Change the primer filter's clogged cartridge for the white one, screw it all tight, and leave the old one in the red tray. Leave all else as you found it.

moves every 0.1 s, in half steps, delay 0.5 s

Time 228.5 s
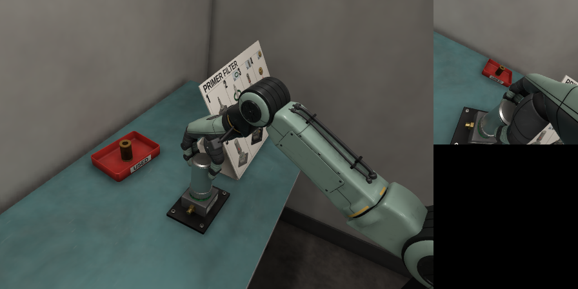C539 R503624378500600499439501579043t518524649i531586649m508586650r487550569e590590305

R496500501500578500500
R496500501500574500500
R496498501499544498500
R495498503499516498500
Rt509544485m499479492r500501500
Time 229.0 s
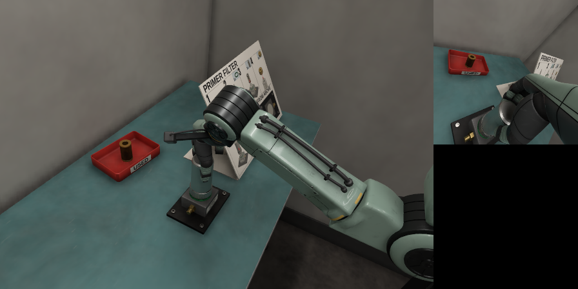C539 R503624377500600500494500600043t519524648i531586649m508586650r487551567e585590310

hold
R500500500
hold
hold
hold
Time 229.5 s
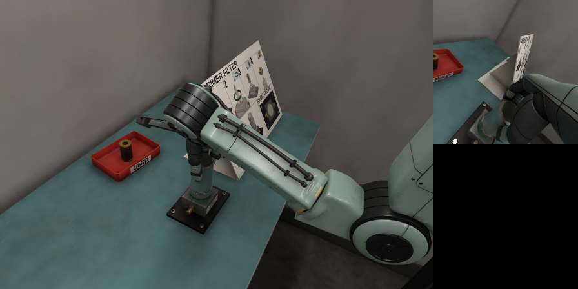C539 R503624377500600500537500593043t518524648i531586649m508586650r487551567e572590316

R500500500
hold
hold
hold
R498500501t504540488i497480495m499482494
R495500503500498500500t502519496i499491498m500492497
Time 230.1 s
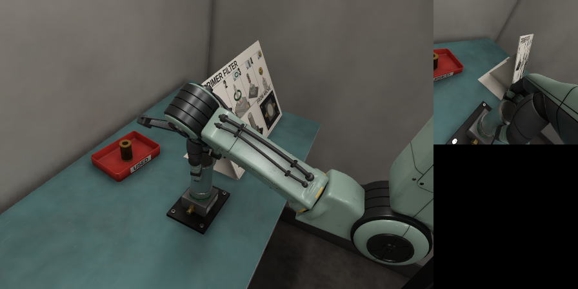C539 R503624377500600500536500593043t521524649i531587650m508586649r487552567e573590316

R495500503500496500500t501500500i501500500m501500500
Rt501500500i500501500m501501500
R496500501502494500500t501500500i500501500
R496500501502484500500t501500500i500501500m500501500
R498500501500458500500t501499500i500502500m500501500
R500500500500432500500t500495500i500505500m500505500r500499502
R502500499500426502500m500506499r500498506
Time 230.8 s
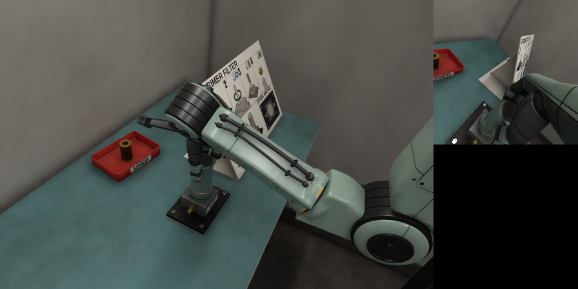C539 R503624377500600499535501594045t520523649i531588650m508586650r487552567e573590316

R502498499500430502500t498498500m500504500r500499506
R502498500500432502500t499501500i499500500m500500501r500499507
R500500500501438502500t499502499m500499500r500499506
R500502500501442502500t500502500i500499500m500499500r500498505
R500500500500442502500r500499503
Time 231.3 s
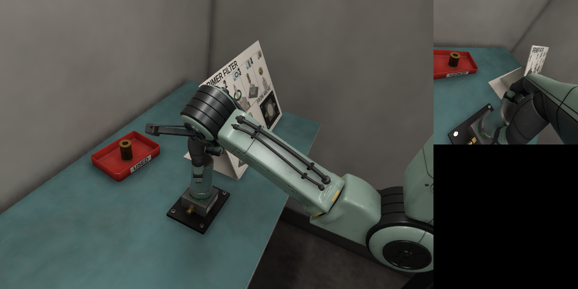C539 R502624378501600500504500600051t521520649i531591650m508590650r487552568e580590313

R502500500500442500500
R502500500500444500500r500500501
R500500500500446502500
R500500500500444502500
R500500500500440500500
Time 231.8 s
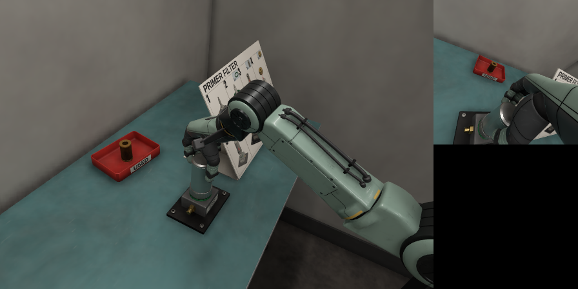C539 R502624377500600500445500583055t520519648i531593650m508593650r487549578e590590306

R500500502500438500500
R500500500498434500500
R500500500498426500500
R500500500498420500500
R502500500499414498500
